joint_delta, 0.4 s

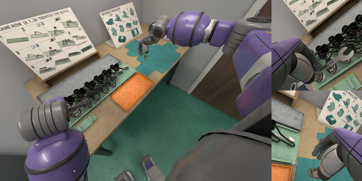R joints 100 63 -88 87 67 -48 32, 592 -356 171, -1 0 -100, 100 0 -1, 28, tips 15 25 125, 24 68 126, 6 68 125, -10 40 66. L joints 27 -2 -23 137 -29 -106 23, 410 123 168, 9 7 -99, -95 -30 -10, 7, tips 13 -37 125, 22 -60 126, 4 -60 126, -10 -41 66. Torso joints 463. Base. Head -30 55. Camera 135 -36 559, 50 -29 -82, -50 -87 0

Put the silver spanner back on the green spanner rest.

R498499499498500502500499t500500500i500500500m500500500r500500500 L435611459415562623689493t502483494i499509497m500508497r500500499 T501 B500500500
